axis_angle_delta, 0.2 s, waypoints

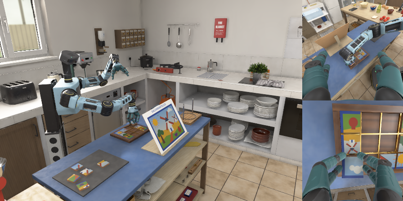R 552 -68 61, 7 -19 -98, -75 -66 8, 24, tips 19 -22 129, 19 18 128, -19 33 131, -19 -33 131. L 464 86 436, 15 -80 -57, -99 -9 -13, 112, tips 19 66 131, 19 -66 131, -19 -66 131, -19 66 131. Base. Camera 389 -1820 848, 17 93 -32, 98 -18 -2

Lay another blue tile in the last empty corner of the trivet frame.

right position: 0.2 0.3 -0.4; rotation: 0.56 -0.68 0.46 0.7; gripper: 2.3; thumb: 0.0 0.0 0.0; index: 0.0 0.0 0.0; middle: 0.0 -1.3 -0.3; ring: 0.0 1.3 -0.2
left position: 0.0 0.0 0.0; rotation: 0.10 -0.82 -0.57 0.1
base: 0.0 0.0 0.0
